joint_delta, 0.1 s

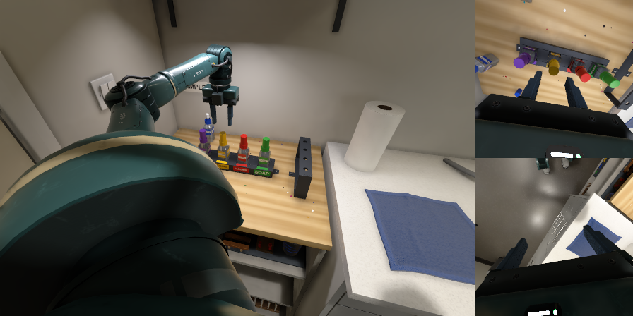R joints 123 33 -95 101 -60 97 -111, 401 -111 1240, 0 0 -100, 0 100 0, 110. L joints 49 85 -38 64 -98 99 23, 356 671 1074, 0 0 -100, 72 -69 0, 47. Torso joints 477. Base. Head 60 38. Camera 73 75 1418, 40 68 -61, 87 -50 0

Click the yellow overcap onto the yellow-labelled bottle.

L533492516497474543497514 B500500500
